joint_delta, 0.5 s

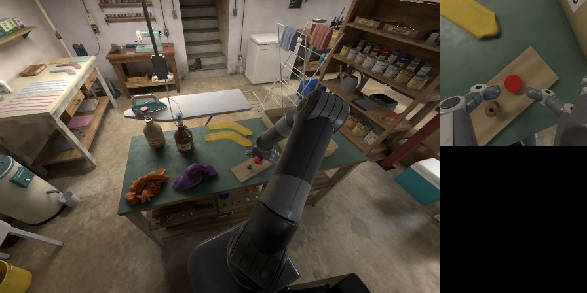R joints 59 49 23 108 105 -16 -20, 539 -386 63, 31 -22 -93, -58 -81 0, 47, tips 0 -36 158, 30 124 157, 0 34 160, -30 124 157. Torso joints 850. Camera 14 124 899, 63 -28 -73, -40 -92 0

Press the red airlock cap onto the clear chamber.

R485515484487481507518501t500500500i500500500m500500499r500500500
